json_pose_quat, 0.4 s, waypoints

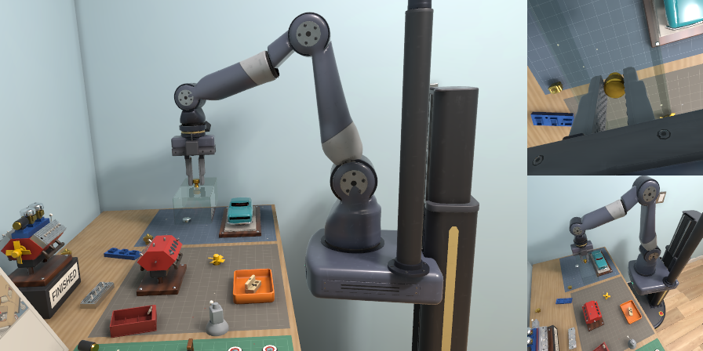R 476 5 158, 0 -1 -100, -98 -21 0, 19. Base. Camera 82 1093 426, 18 -96 -22, -98 -18 -3
{"arm": {"position": [0.476, 0.005, 0.158], "rotation": [0.001, 0.778, -0.628, 0.004], "gripper": 0.019}, "base": [0.000, 0.000, 0.000]}

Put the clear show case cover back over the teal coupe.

{"arm": {"position": [0.427, -0.058, 0.202], "rotation": [0.002, 0.778, -0.628, 0.003], "gripper": 0.013}}
